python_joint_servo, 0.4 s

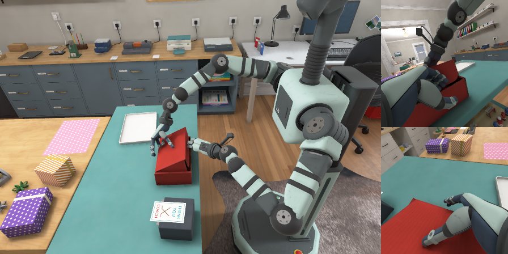R joints 107 6 36 61 2 -29 24, 631 35 98, -31 71 -63, 90 0 -44, 81, tips 15 -10 103, 20 89 104, 6 90 105, -8 34 56. L joints 39 46 120 123 13 34 -78, 476 0 92, 18 -70 -69, -91 15 -39, 36, tips 12 -15 104, 17 -63 105, 3 -63 105, -10 -62 102. Torso joints 722. Base. Camera 488 782 788, 2 -80 -60, -100 1 -4
right.servo_j([1.867, 0.097, 0.633, 1.064, 0.026, -0.502, 0.420])
right.gripper.move(0.081)
right.move_thumb(0.015, -0.010, 0.103)
right.move_index(0.020, 0.089, 0.104)
right.move_middle(0.006, 0.090, 0.105)
right.move_ring(-0.008, 0.034, 0.056)
left.servo_j([0.679, 0.795, 2.097, 2.154, 0.220, 0.587, -1.363])
left.gripper.move(0.036)
left.move_thumb(0.012, -0.015, 0.104)
left.move_index(0.017, -0.063, 0.105)
left.move_middle(0.003, -0.063, 0.105)
left.move_ring(-0.010, -0.062, 0.102)
torso.move(0.722)
base.move(0.000, 0.000, 0.000)

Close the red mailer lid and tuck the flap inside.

right.servo_j([1.913, 0.156, 0.578, 1.355, -0.087, -0.053, 0.238])
right.move_thumb(0.010, -0.011, 0.102)
right.move_index(0.020, 0.089, 0.105)
right.move_middle(0.005, 0.090, 0.105)
left.servo_j([0.660, 0.853, 2.095, 2.229, 0.188, 0.582, -1.376])
left.gripper.move(0.026)
left.move_thumb(0.013, -0.020, 0.104)
left.move_index(0.017, -0.058, 0.105)
left.move_middle(0.003, -0.058, 0.105)
left.move_ring(-0.010, -0.060, 0.102)
